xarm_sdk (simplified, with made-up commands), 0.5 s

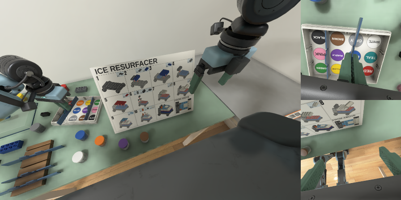R 366 -280 244, 0 0 -100, 0 -100 0, 110. L 567 260 85, 0 1 -100, 42 91 1, 2. Base. Camera 205 -24 477, 57 -20 -80, -33 -95 0
right.set_servo_cartesian([366.1, -279.6, 243.6, 180.0, 0.0, 0.0])
right.set_gripper_position(850)
left.set_servo_cartesian([567.1, 260.0, 85.1, 179.5, -0.5, 155.4])
left.set_gripper_position(18)
base.move(0.0, 0.0, 0.0)

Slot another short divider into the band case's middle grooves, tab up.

right.set_servo_cartesian([366.0, -279.6, 243.7, 180.0, 0.0, 0.0])
left.set_servo_cartesian([596.5, 239.3, 74.6, 179.1, 0.0, 163.6])
left.set_gripper_position(2)
base.move(-0.1, 0.2, 0.0)
